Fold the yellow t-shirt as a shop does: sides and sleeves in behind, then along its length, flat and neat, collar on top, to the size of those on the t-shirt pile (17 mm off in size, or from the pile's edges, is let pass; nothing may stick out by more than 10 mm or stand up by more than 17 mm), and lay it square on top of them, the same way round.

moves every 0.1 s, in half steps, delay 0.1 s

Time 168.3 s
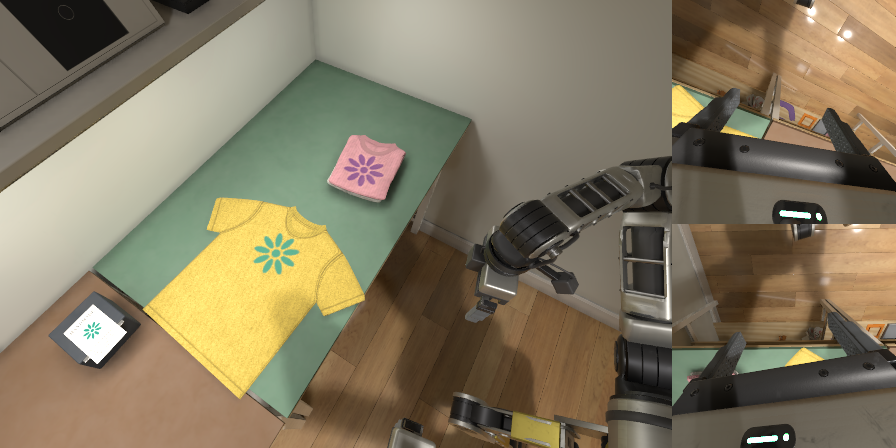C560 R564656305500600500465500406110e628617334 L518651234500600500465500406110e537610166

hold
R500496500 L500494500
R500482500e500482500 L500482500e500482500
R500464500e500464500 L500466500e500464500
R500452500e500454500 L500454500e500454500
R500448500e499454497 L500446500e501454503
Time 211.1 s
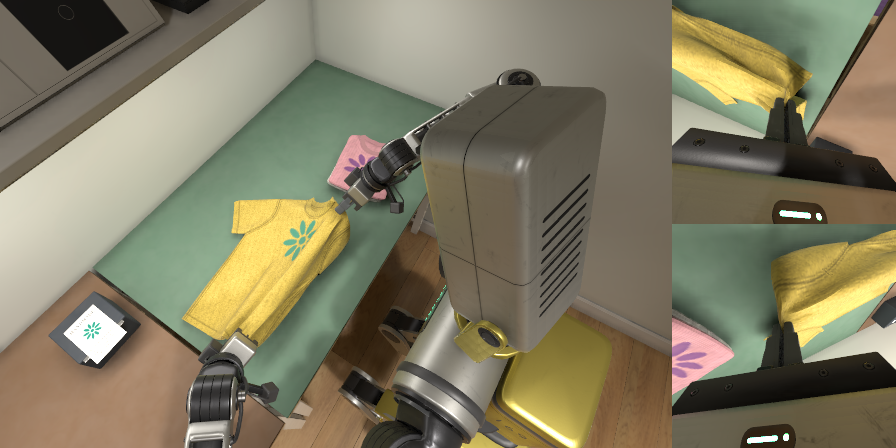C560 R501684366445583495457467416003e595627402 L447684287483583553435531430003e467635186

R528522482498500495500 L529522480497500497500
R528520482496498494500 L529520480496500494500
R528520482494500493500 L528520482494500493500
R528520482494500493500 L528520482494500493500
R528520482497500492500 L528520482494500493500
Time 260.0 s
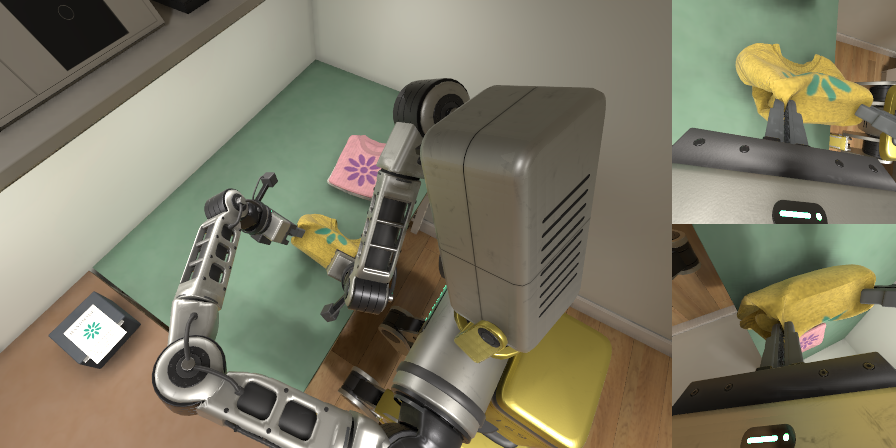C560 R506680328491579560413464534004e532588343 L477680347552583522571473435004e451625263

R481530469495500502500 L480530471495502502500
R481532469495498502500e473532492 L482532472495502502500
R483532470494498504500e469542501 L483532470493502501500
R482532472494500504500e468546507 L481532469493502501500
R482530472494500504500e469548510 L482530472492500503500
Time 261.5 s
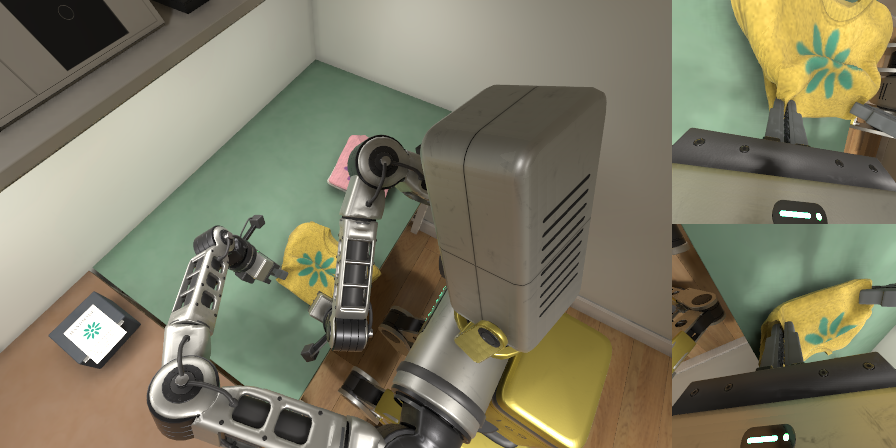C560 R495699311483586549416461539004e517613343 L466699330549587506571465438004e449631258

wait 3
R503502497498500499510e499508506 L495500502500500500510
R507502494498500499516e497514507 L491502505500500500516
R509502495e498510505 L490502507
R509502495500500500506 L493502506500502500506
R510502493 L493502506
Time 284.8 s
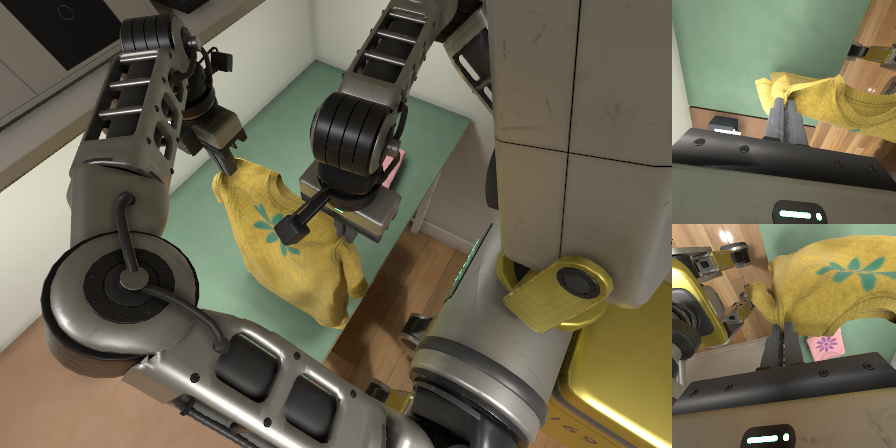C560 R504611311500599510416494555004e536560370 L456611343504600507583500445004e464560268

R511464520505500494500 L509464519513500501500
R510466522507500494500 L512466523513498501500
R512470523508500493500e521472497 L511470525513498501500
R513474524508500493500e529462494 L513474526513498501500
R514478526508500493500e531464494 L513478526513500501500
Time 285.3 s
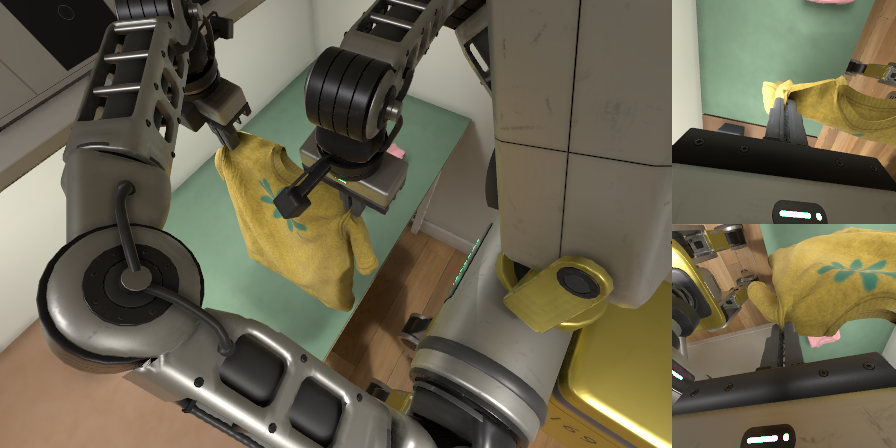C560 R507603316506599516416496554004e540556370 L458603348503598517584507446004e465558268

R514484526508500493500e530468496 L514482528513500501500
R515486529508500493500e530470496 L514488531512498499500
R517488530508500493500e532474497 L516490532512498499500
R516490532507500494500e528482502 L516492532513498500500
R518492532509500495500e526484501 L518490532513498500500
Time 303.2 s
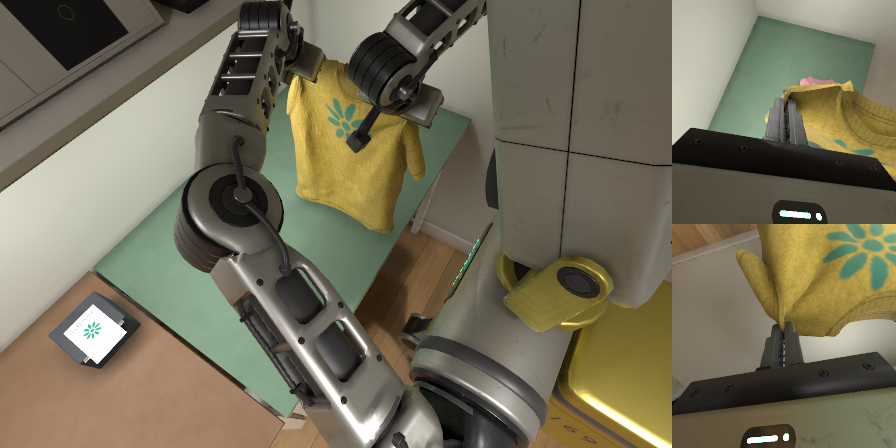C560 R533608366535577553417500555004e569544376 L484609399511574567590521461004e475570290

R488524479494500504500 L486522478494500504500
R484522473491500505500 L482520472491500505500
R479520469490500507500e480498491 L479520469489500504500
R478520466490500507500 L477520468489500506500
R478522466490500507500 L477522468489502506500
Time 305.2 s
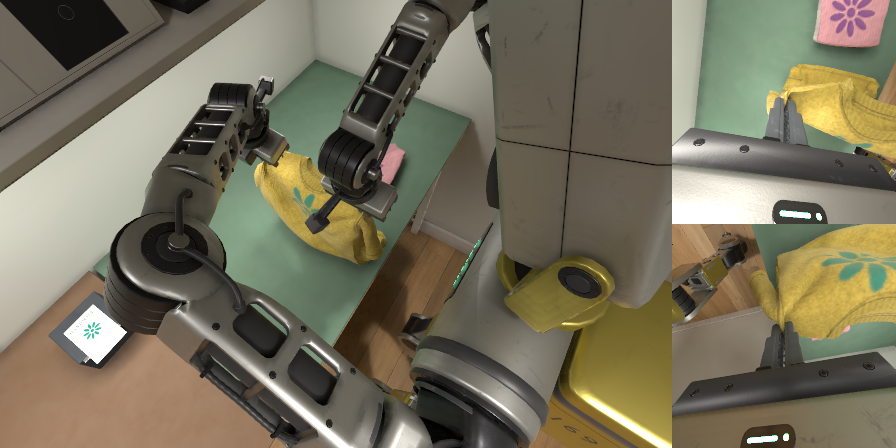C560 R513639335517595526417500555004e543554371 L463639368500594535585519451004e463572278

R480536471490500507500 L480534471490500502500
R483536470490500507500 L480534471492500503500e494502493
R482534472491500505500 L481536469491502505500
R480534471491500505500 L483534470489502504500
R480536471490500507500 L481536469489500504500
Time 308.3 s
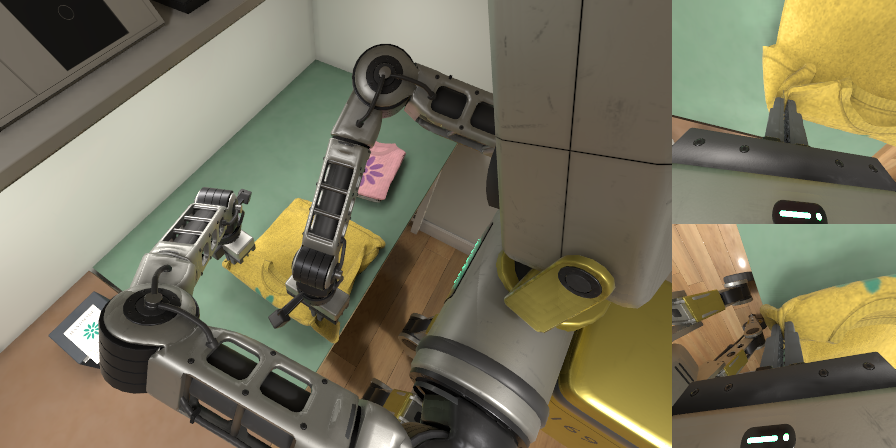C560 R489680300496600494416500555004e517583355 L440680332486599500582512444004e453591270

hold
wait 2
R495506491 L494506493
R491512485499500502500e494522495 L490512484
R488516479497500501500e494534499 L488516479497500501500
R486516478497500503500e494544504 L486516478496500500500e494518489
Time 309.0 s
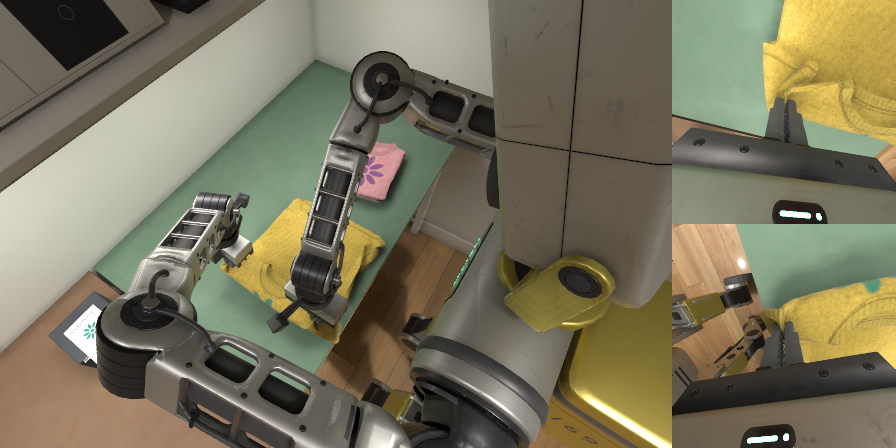C560 R488683297496600493417500555004e516587355 L438683330486599499582511444004e452592268

R484518477497500503500e495548502 L484518477496500500500e490528482
R482520476497500503500e494538493 L483520475496500500500
R482522472497500503500e493542490 L484522473496500500500
R484522473497500503500e494544489 L482522472496500500500
R484522473497500503500e496540485 L481522474496500500500e497512492
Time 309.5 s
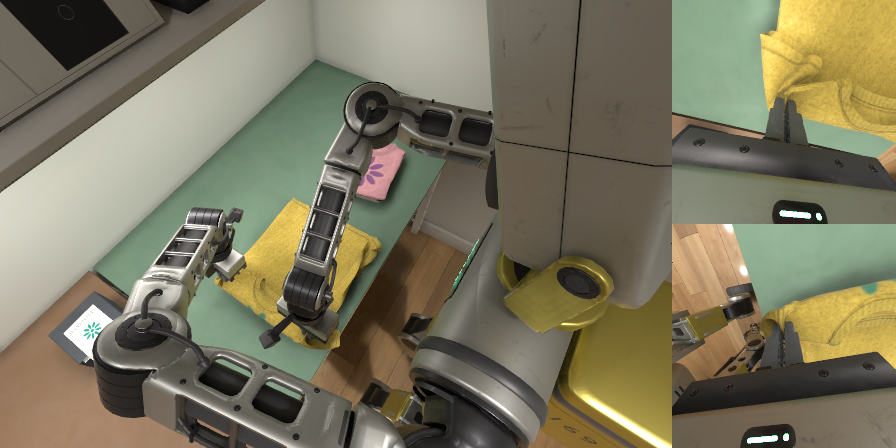C560 R483688290493599490417500555004e514599353 L433688323486599495582509444004e450597264

R482524472e498544486 L482526472494500499500
R482522472497500503500e500544487 L479520473494500499500
R484524473e500540485 L482524472495498498500
R483520475497500503500e498536479 L483522475495498498500
R483522475e502540481 L485522475495500498500
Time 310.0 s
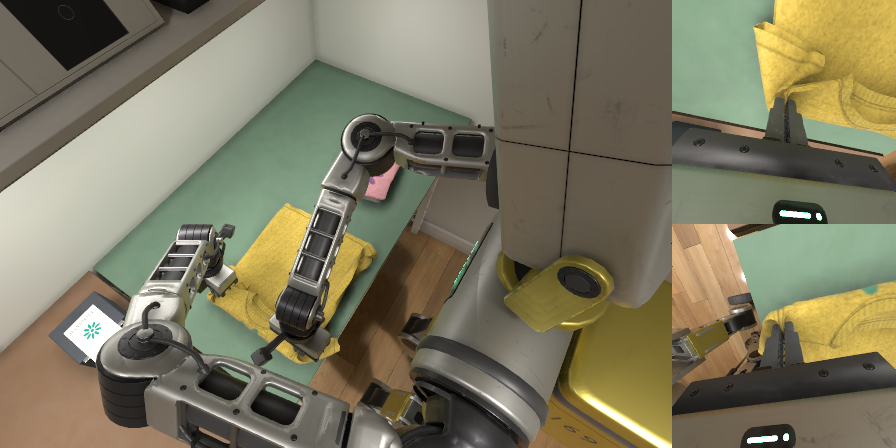C560 R478694283491599488417500555004e514610348 L428694316488599490583505444004e450601262

R485522475497500501500e502538481 L487520476495500498500e501522489
R486520478497500501500e504534482 L486518478495500498500e498528486
R489516480e505530485 L487518481496498498500
R491514485497500501500e504526486 L490514484496498498500
R495508491e502514492 L493508490
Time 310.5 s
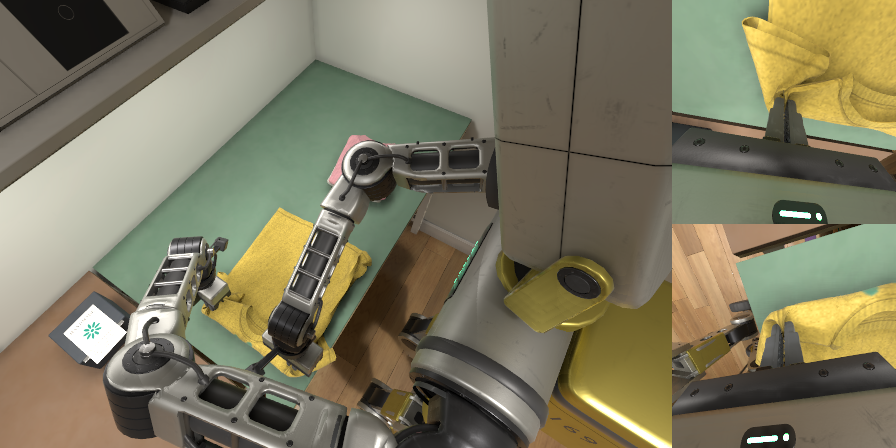C560 R475699278491599486417500555004e515619343 L425699310490598485584500445004e449606260

R497502497e501506498
hold
hold
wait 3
R503500499500500500510 L498500504501500498510
R503500497500500500516 L496500505501500498516
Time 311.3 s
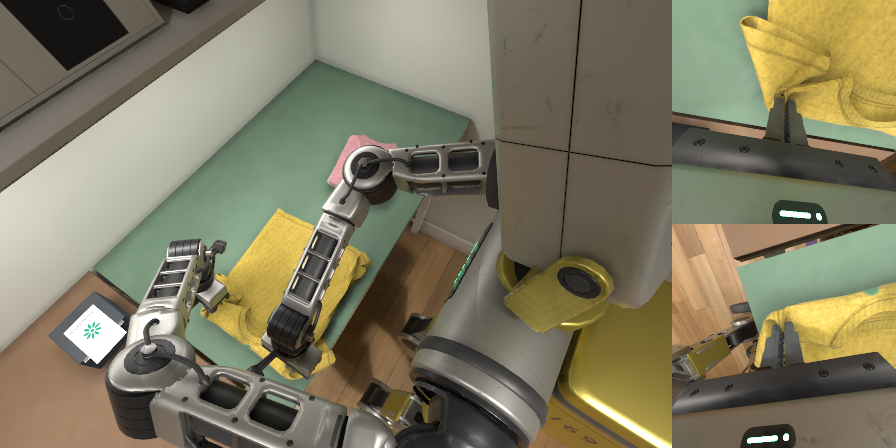C560 R475700277490598485417500555004e515620343 L425699310490598485583500445004e449607260

R506500496 L494500504
R507500494500500500510 L494500504500502500510
R509496495 L491496505
R510492493 L490492507
R509482495 L493484506
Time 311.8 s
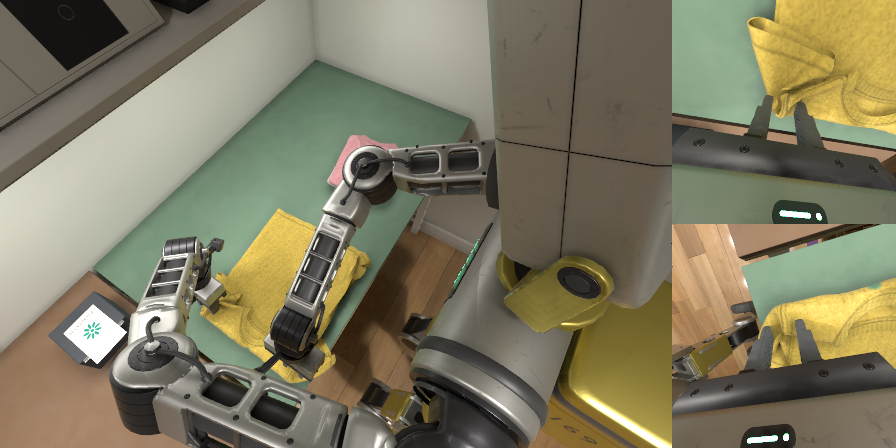C560 R477699276490598485417500555030e515619343 L423699311491599486583500444030e450607261

R506474496 L496474505
R504466500 L496466505
R504462500 L496462505
R505464498 L497464503
R504470500 L497468503
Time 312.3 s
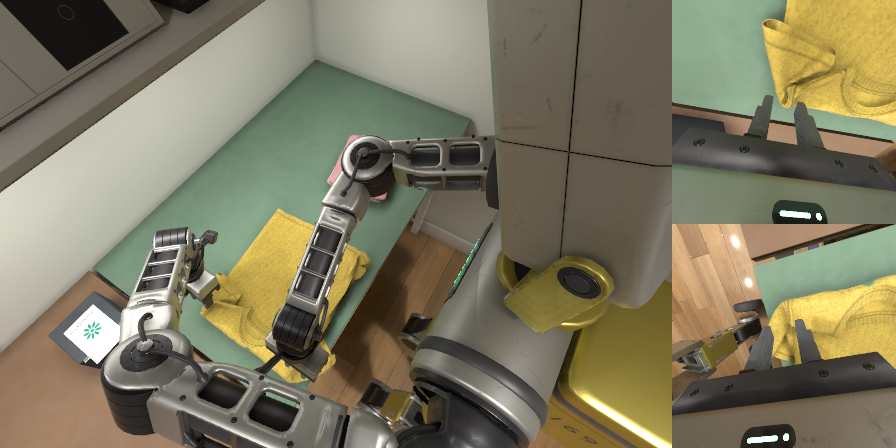C560 R478691275490598485417500555030e514614345 L421691312491599486583500444030e449603260

R507476510 L502476501500506500500
R511480520503500499500 L507480499500514500500
R514482526 L509480495499518497500
R515480529503500499500 L510480493500520496503
R515478533 L511478494502522496500
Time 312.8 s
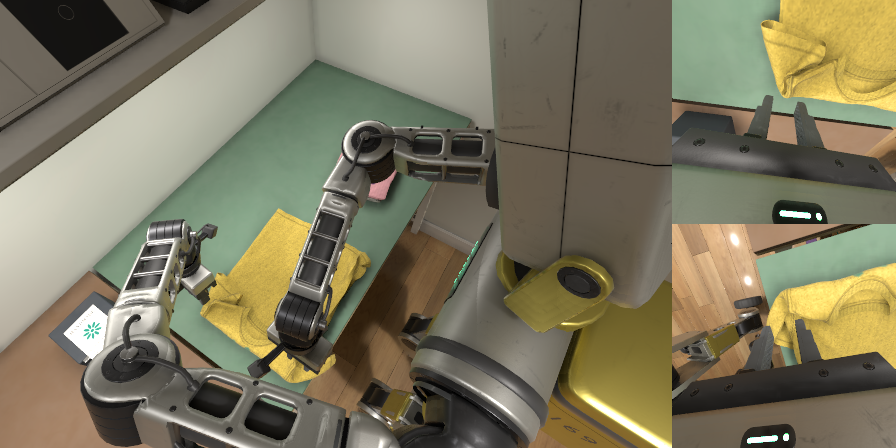C560 R481685279491599487417500555030e514611349 L422685312490599486578499438030e448599258

R516474536502500496503 L512476492501526498500
R517472539503500497500 L512472492499528497500
R518472541 L515470491500528496500
R520470542503500497500 L515470491500528496500
R521468545 L515468491500530496500
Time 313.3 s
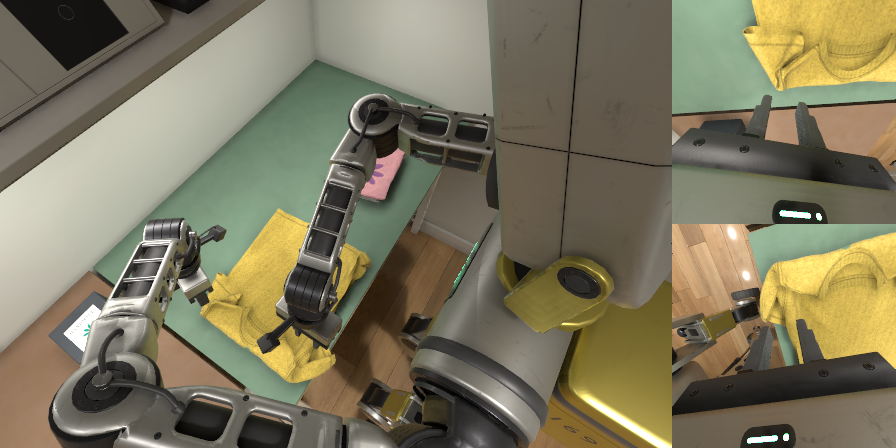C560 R486677290492599489417500555033e518604361 L426677310490599490559497419033e447593251

R520468547503500497500 L515466491502532496500
R522468548503500497500 L518466490502532496503
R524466548503500497500 L518466490500534496500
R524464548503500497503 L518466490501534494500
R523466550503500497500 L516466490501534494500e502478477
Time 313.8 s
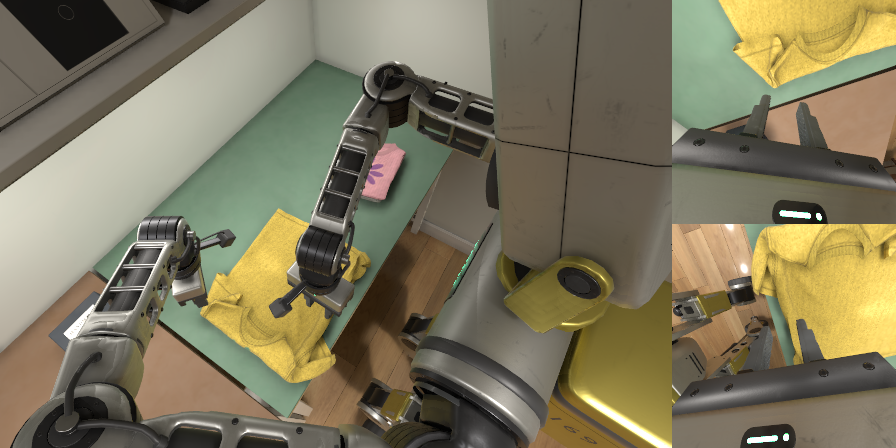C560 R492668303494599491417500555033e525597373 L430668307491599493531496405036e447588243

R523466550503500497500 L518466490500534496500
R523464550503500497500 L518464490500534496500
R523466550503500497500 L518464490500534496500
R522466548503500497500 L518466490500534496500
R522466548503500497500 L518466490502532496503
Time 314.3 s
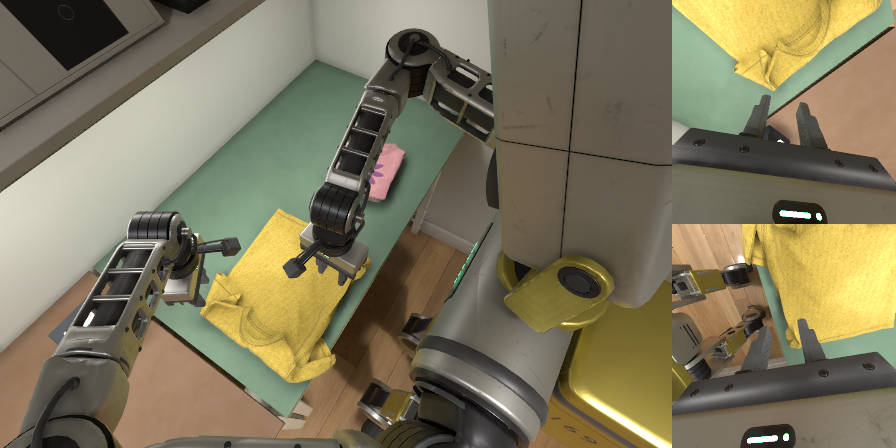C560 R498659316496600494417500555036e535591383 L435659305494600496499496400036e447583237

R520466547503500497500 L516468490502532496500
R521468545503500497503 L516468490500532496500
R520470542 L515470491500530496500
R520472542503500497500 L517470492500528496500
R519472540 L515472491500526496500
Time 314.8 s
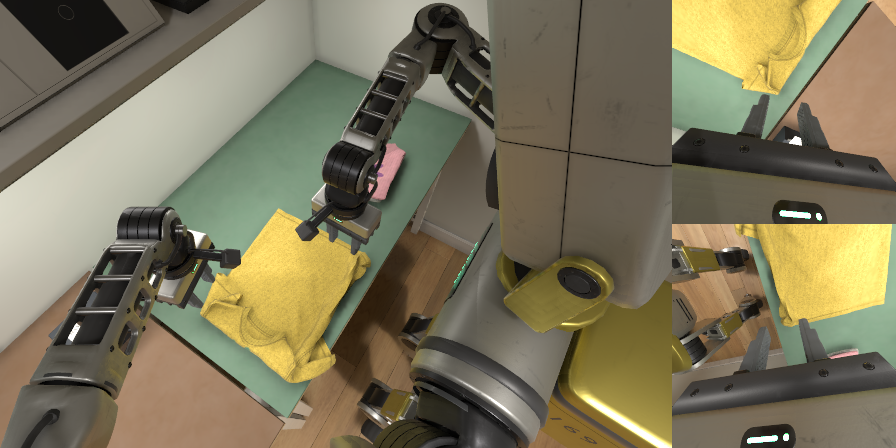C560 R504650328498600497417500555039e545586391 L440650302496600499470498405039e448581232

R518474537503500497500 L512474492500526496500
R515476535e532482512 L511476494502524496500
R514478533503500499500 L512478492501520498500
R514480528503500499500 L510480493501518498500
R512484523 L509484495499516497500e504488495
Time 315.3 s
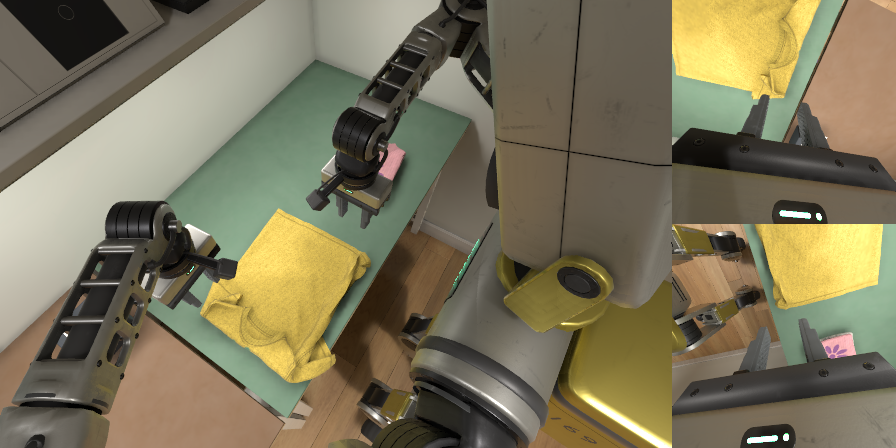C560 R509643338499600499417500555039e555582395 L443643300499600500450499413039e449580228

R507492514 L505492498499510497500
hold
L500500500
R498500499
hold
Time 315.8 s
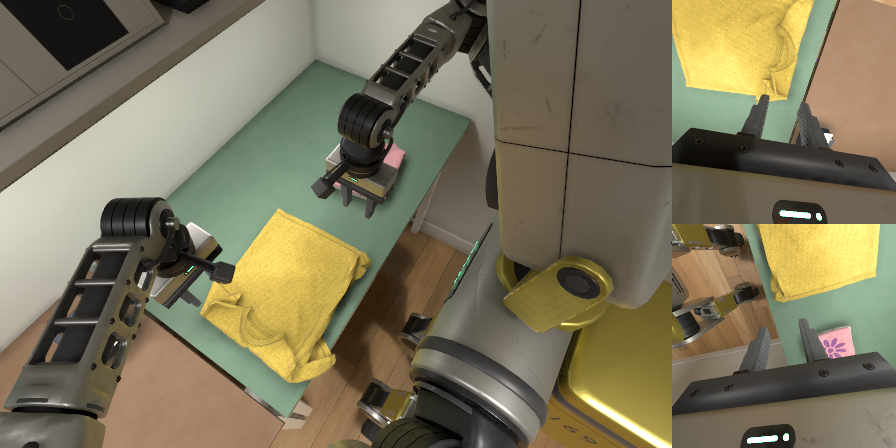C560 R510642340500600500417500555039e556582395 L444641300500600500444500417039e449578228

R500506500 L500506500
R500520500e498518499 L500520500e500520500
R500534500e498534499 L498534499e501536498
R500544500e498544499 L498544499e501544498
R500552500e498546499 L500550500e498546499
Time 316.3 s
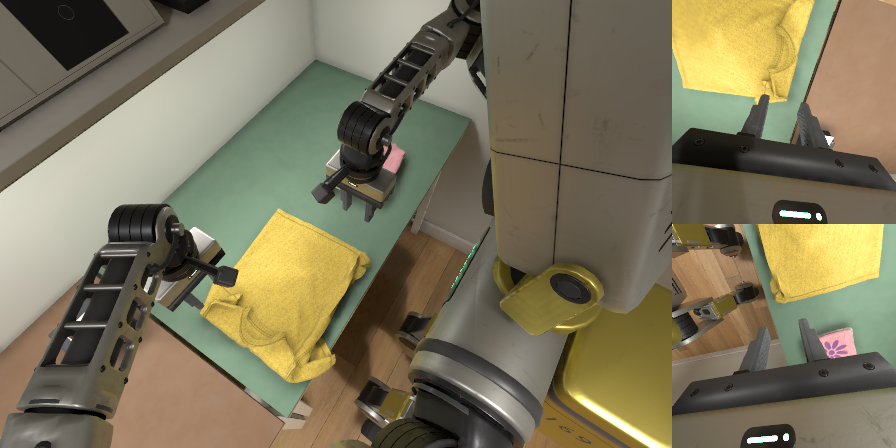C560 R510647340500600500417500555039e556588395 L444647299500600500445500417039e449585228

R500550500e498544499 L502548501e498544499
R500542500e498540499 L500542500e500540500
R500536500e500538500 L500536500e500538500
R500536500e500538500 L500538500e500538500
R500536500e500538500 L500538500e500538500
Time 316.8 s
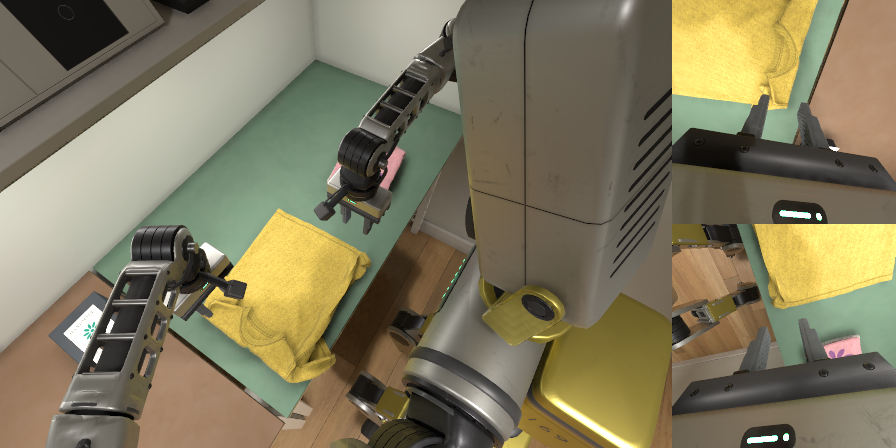C560 R510659340500600500417500555039e556599395 L444659299500600500445500417039e449596228

R500536500e500538500 L500538500e500538500
R500538500e500538500 L500536500e500538500
R500538500e500538500 L500536500e500538500
R500536500e500536500 L500536500e500536500
R500534500e500534500 L500536500e500534500
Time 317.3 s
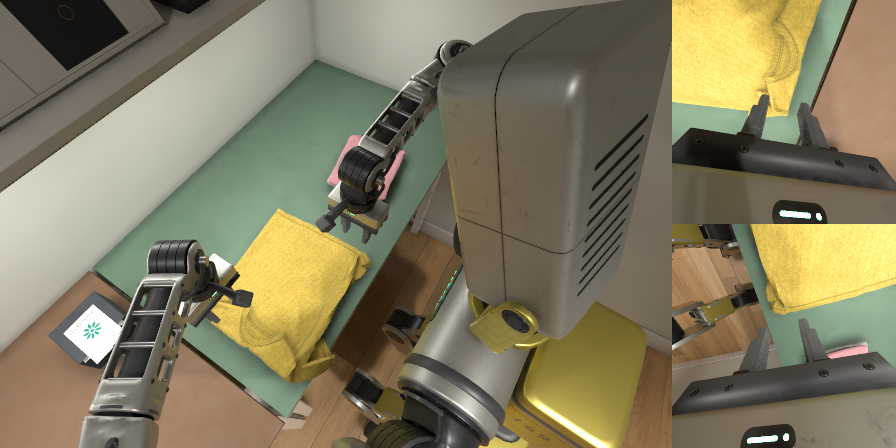C560 R510669340500600500417500555039e556610396 L444669299500600500445500417039e449606228

R500534500e500534500 L500534500e500534500
R500530500e501532498 L500530500e500534500
R500520500e501526498 L500520500e503528499
hold
hold
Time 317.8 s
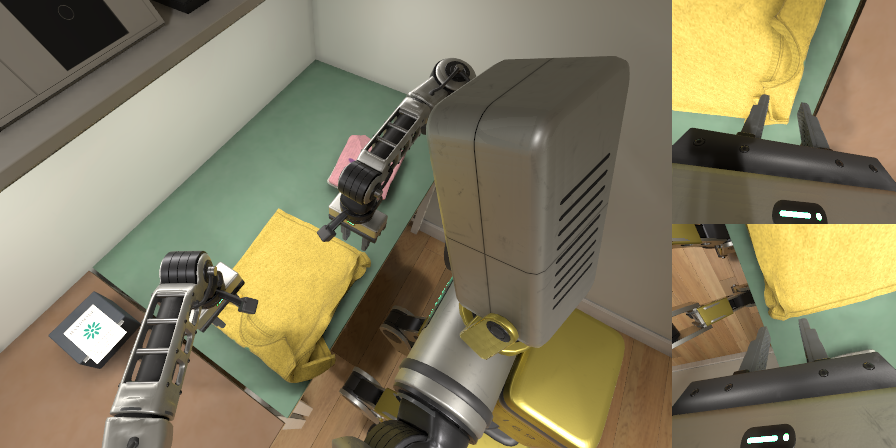C560 R510677340500600500417500555039e556617395 L444677299500600500445500417039e449613228

hold
hold
hold
R503506499 L504510500500486500500
R504512500502500501500 L506516501500470500500
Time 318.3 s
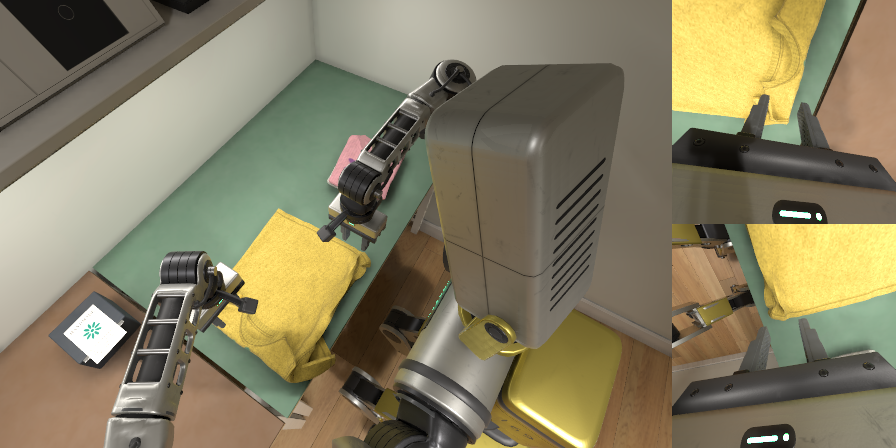C560 R510677340500600500417500555039e556617395 L444676299500600500446500416039e449613228

R506514501503500503500 L507520499500464500500
R507516499 L509520500500466500500
R509518500501500503500 L509520500500466500500
R508518502503500503500 L506518501500466500500
R509520500503500503500 L506518501500466500500
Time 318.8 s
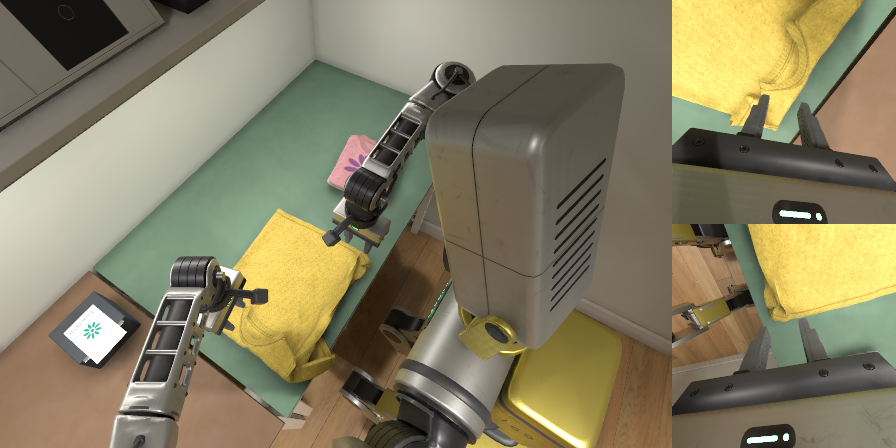C560 R512681340497600502417497555039e557618396 L446682299500600500475500403039e449615229

R510522498503500503497 L509518500500464500500
R511522501503500503497 L509518500500464500500
R511522501502500505500 L509518500500466500500e501496503
R511524501502500505500 L506520501500466500500
R511524501503500503500 L506518501502466501500
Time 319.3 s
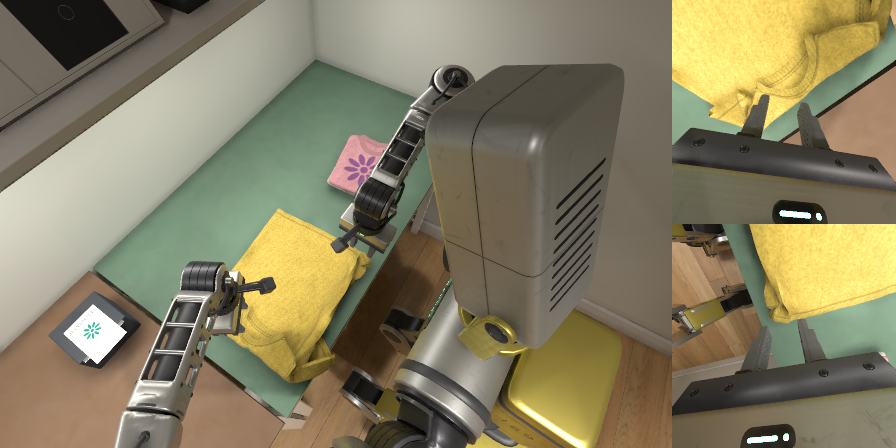C560 R514687340493600504417492555036e558621397 L448687299500600500508499400039e449615229

R509522500503500503500 L507518499500466500500
R509522500505500504500 L507518499500464500500
R511522501505500504500 L508518502500464500500
R511522501503500503500 L509518500500466500500
R509520500500500504500 L509518500500466500500
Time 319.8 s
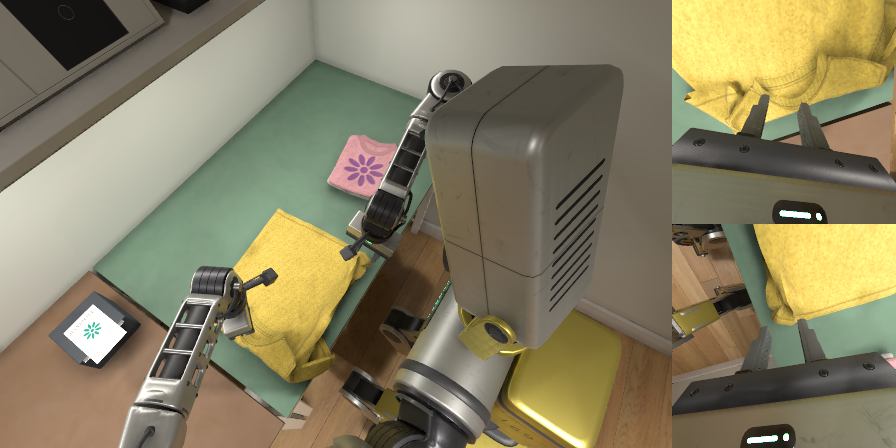C560 R517693340490599508417487555036e558624397 L450691299500600500540500408039e448617230

R508518497500498504500 L509518500500466500500
R507518499503500503500 L507518499500466500500
R507516499503500503497 L507518499500466500500
R506514501 L508520502500464500500e499498511
R506512501502500501500 L508520502500464500500
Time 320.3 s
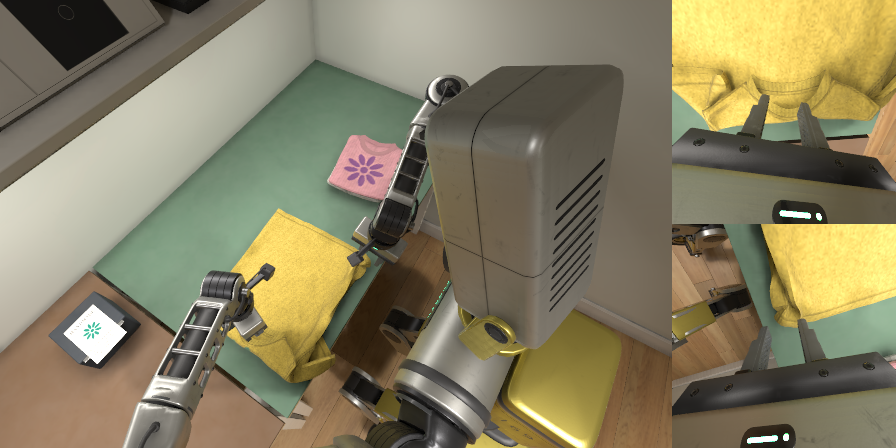C560 R519697340486599509417484554034e558627398 L452696299500600500564500423039e448618231

R504512502 L509518500500466500500
R500514500 L507518499500468500500
R500518500e495504498 L504518500500480500500
R500520500 L500518500
R500520500 L500520500
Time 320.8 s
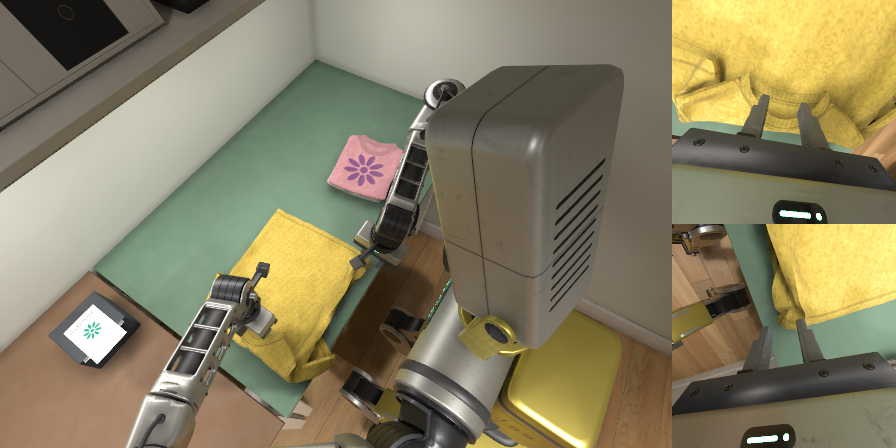C560 R520702340486599510418483554033e557629398 L454701299500600500583500445039e447619233

R501520498 L500520500
R500518500 L500520500
R500514500500500500497 L500518500499500502497
R499508502501500503500 L500510500500500500506
R494504504502500505496 L500504500500500500492
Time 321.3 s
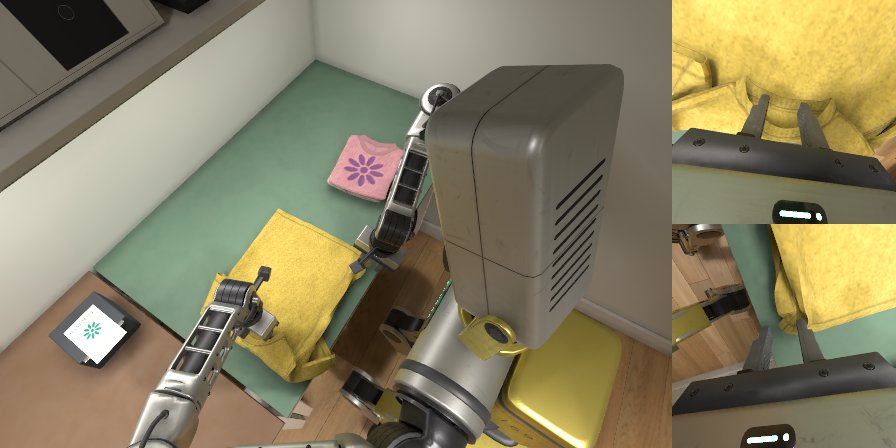C560 R520706340486599510417483554031e557631398 L454706299500600500584500445037e447621234

R494504504505500504500
R490504507504500506495 L500506500500500500497
R490504508505502509500
R493504506506502507496 L500504500500500500493
R490504507
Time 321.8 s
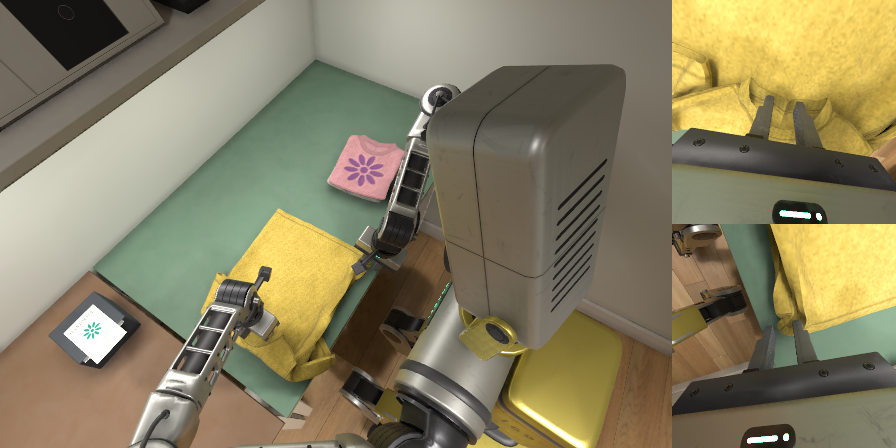C560 R519706340481597512419478553020e556632397 L454706299500600500584500445021e447621234

R491504505501500503494 L498504499500502500496
R490506507
R496504505501500503497 L501506498500500500494
R494506504502500501500
R493506506500500500497 L500504500498500499497
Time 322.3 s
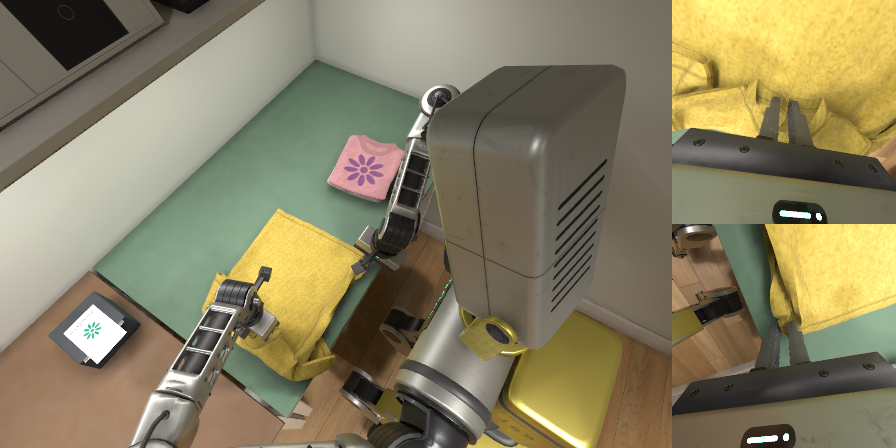C560 R518706341480597513419476553012e556632397 L454706299499600501584501445013e447621234

R491506505
R493506506502500501497 L498506499500500500497
R490506507
R494504504500500500504
R494504504499502502495
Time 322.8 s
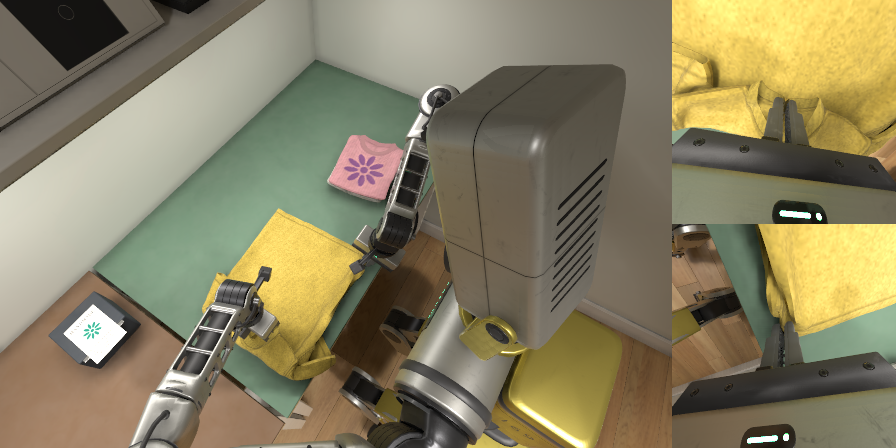C560 R518706341481597513418477553004e556632397 L454706299500600501584501445005e447621234

hold
R497504503502500501500
hold
hold
hold
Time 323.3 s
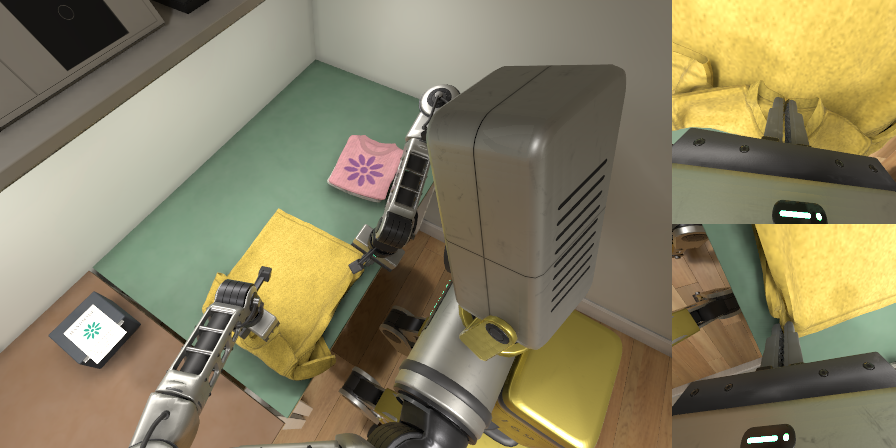C560 R517706342480597513419476553004e556632397 L454706299500600501584501445005e447621234

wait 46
R499502502498500499500 L499496497501500498500
R499500502499500497500 L498486495503500497500
R502496501499500497500 L496478494506502496495
R503492499497500497500 L494474493507500494500
R504492500497500497500 L493474492510500493500
R504492500498500495500 L493476490510500493500
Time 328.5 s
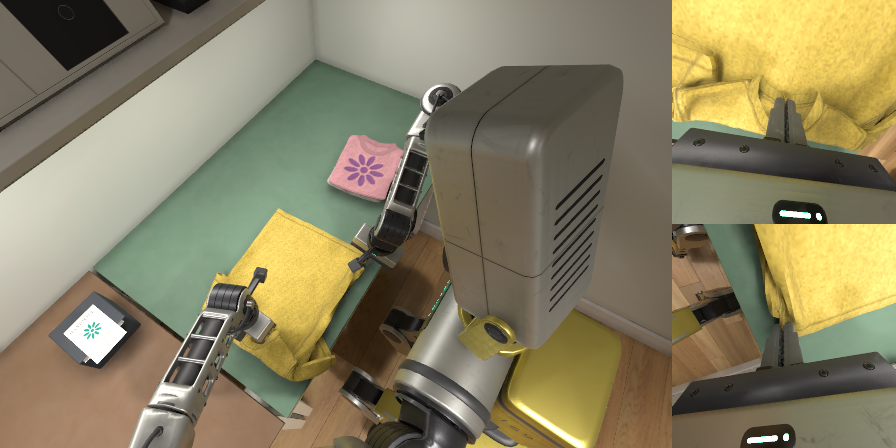C560 R517705342482598511418479554004e558631398 L453701298503600505584500445003e448620227

R505492498498500495500 L492478488510500493500
R504492500498500495500 L491478485512500492500
R506492501497500497500 L490478484513500491500
R507492499495500496500 L487480481514500489500
R507492499496500494500 L484482477516500490500
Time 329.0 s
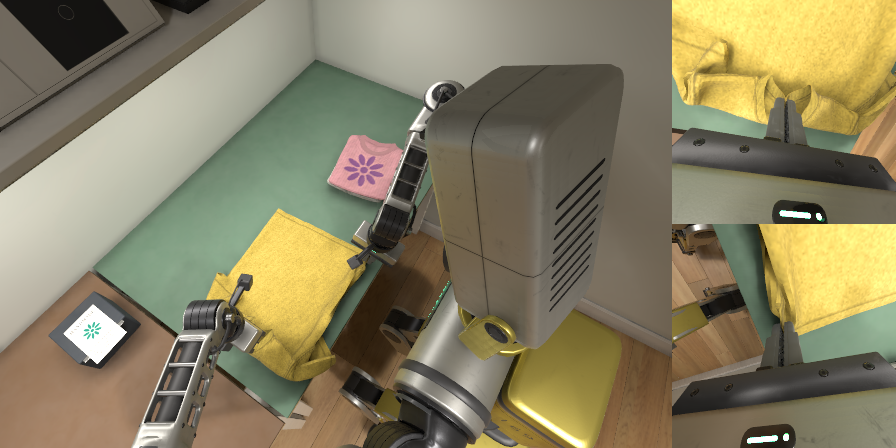C560 R519703342486599509417483554004e559630398 L451695294511598516583500445003e451622215

R507494499496500494500 L482482472518500489500
R507496499498500495500 L481484469518500489500
R507496499498500495500 L482488472518500489500
R509494500498500495500 L482494472519500487500
R509494500495500496500 L482500472519500487500
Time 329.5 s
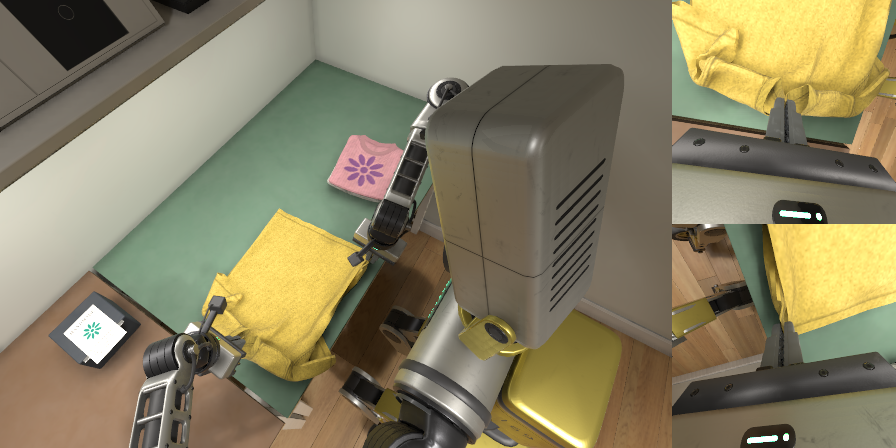C560 R521701341491599506417489554004e560629399 L446691287521592533583501445003e457627200

R511496501495500496500 L482504472519500487500
R511496501498500495500 L482508472519500487500
R511496501498500495500 L480514471519500487500
R509496500497500497500 L482516472519500487500
R510496498497500497500 L485514475518500489500
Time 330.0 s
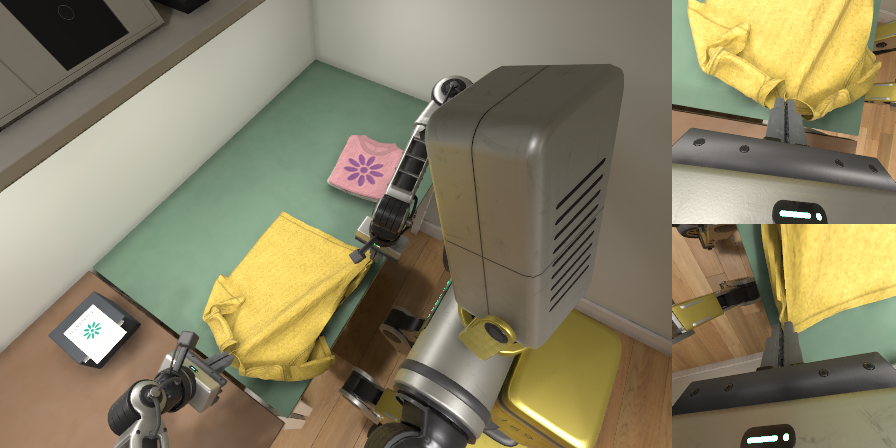C560 R523700341495600504416494554003e563628400 L441693279532581549584500445003e461632193

R512498499498500495500 L486514478516500490500
R511498501498500495500 L487518481513500491500
R511498501 L488518483512500492500
R511498501497500497500 L490518484512500492500
R509500500 L491520485510500493500
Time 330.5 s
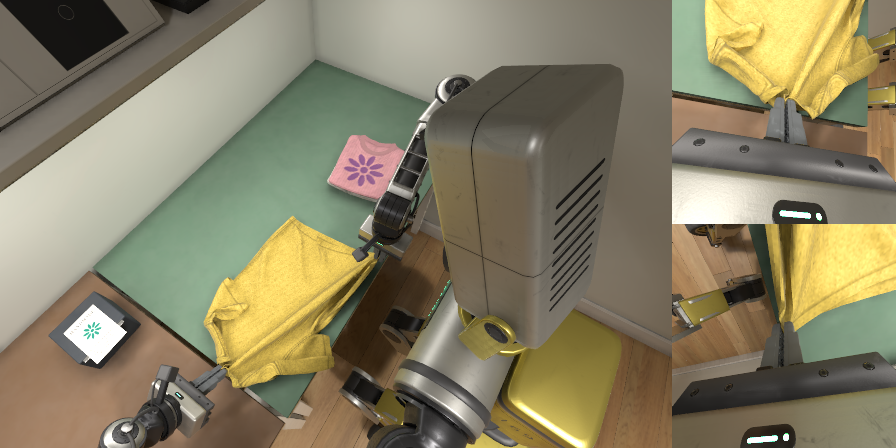C560 R526699341498600502416497555004e564628400 L438697274539571559583500445003e462634192

R508500502499502497500 L492520488509500495500
R508500502499502497500 L492518490506500496500
R506500501499500497500 L494510493503500497500
hold
L498500499
